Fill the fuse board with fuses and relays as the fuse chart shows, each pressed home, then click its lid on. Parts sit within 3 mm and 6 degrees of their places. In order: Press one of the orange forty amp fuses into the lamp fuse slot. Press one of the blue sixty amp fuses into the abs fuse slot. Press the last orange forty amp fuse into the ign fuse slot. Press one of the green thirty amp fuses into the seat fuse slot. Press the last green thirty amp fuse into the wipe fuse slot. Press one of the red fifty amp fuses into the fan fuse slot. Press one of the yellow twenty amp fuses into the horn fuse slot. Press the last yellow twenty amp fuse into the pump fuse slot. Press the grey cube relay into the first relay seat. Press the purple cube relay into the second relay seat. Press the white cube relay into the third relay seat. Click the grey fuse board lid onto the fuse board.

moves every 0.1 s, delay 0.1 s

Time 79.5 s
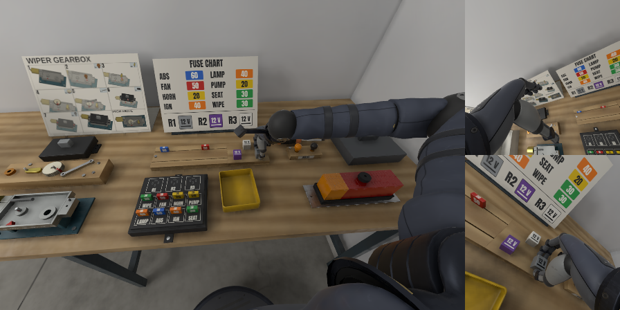C547 R524616361500600500492500600026t515525625i524566626m506566626r490540566l479539560e603550317 L440496350500600500535500406096t515512623i521394624m504394625r487393622l472396602e421495267 E480547

Rt500503499i500498499m500498499
Rt501510497i499495498m500496498r500500498l500501498
Rt502517495i499492497m500493496r500500497l500500497
R500499499t502519494i499491497m500492496l501500497
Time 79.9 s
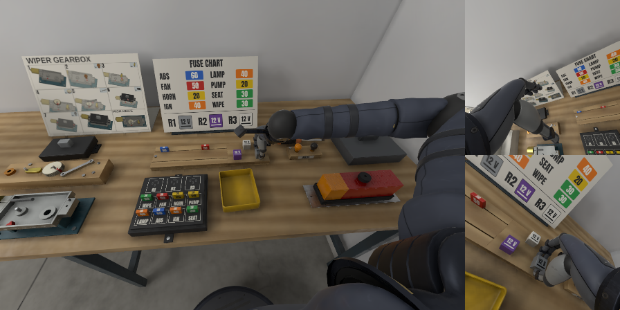C547 R524616361500600500492500600024t515526624i524564625m506565625r490540565l479539559e603550317 L440496350500600500535500406096t515512623i521394624m504394625r487393622l472396602e421495267 E480547

R500495500t501519495i499490497m500491497r500500497l501500497
R499488500r500500497
R497478499i498490497m499491497l500500498
R493471497t502518495r500500497l500500498
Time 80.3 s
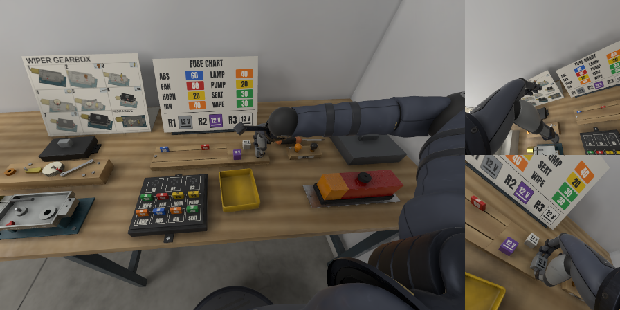C547 R524613361500600500492500600023t515527624i524564625m507565625r490540561l479539555e604549317 L440496350500600500535500406096t515512623i521394624m504394625r487393622l472396602e421495267 E480547

R480476491e485487510
R465485486r500501497l500501498e473486519
R455494483
R450498482
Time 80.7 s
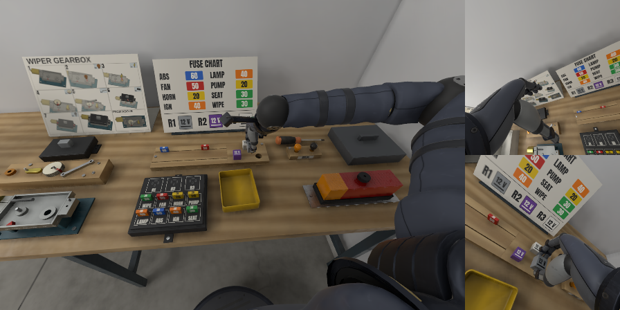C547 R513605357500600500492500600023t515527624i524564625m506565625r490540558l479540553e597544321 L440496350500600500535500406096t515512623i521394624m504394625r487393622l472396602e421495268 E480547

R448501480r500501498l500501499
R448500480e445495521
R449500480e445496517
R449499480501500500500r499501499l500501499e445497513
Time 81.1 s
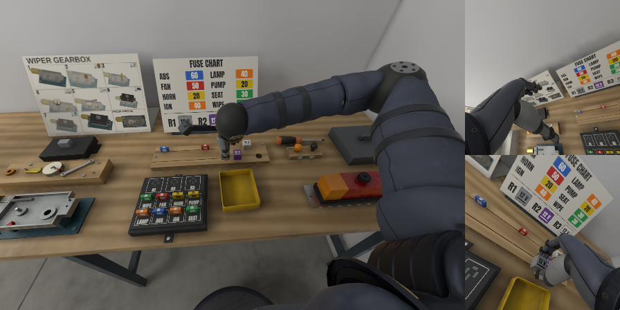C547 R491605349500600500492500600023t515527624i524564625m506565625r490541557l478541552e576543331 L440496350500600500535500406096t515512623i521394624m504394625r487393622l472396602e421495267 E480547

R449500480e442499508
R449500480e444500504
R449500480e445501500
R449500480e445501496
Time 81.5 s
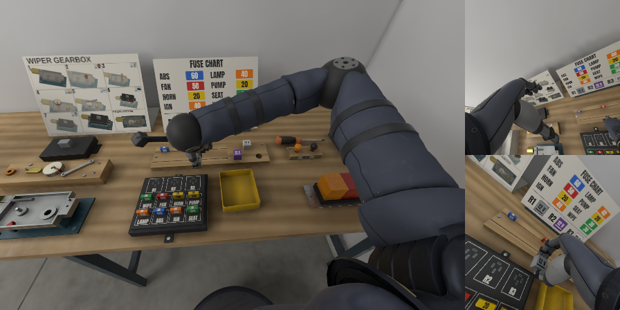C547 R470605340500600500492500600023t515527624i524564625m506565625r490542556l478542551e552542335 L440497350500600500535500406096t515512623i521394624m504394625r487393622l472396602e421495267 E480547

R449501480
R451501481
R457504484
R467508487
